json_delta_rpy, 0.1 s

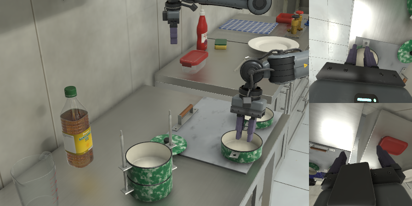R 523 -233 245, 0 0 -100, 0 -100 0, 94. L 306 381 124, 9 19 -98, 89 -45 0, 24. Base. Camera 509 1449 797, 6 -89 -46, -100 -5 -4

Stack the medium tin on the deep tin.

{"left": {"position": {"x": -14.8, "y": -8.6, "z": -7.4}, "rotation": {"roll": -0.2, "pitch": -0.1, "yaw": 1.1}}}
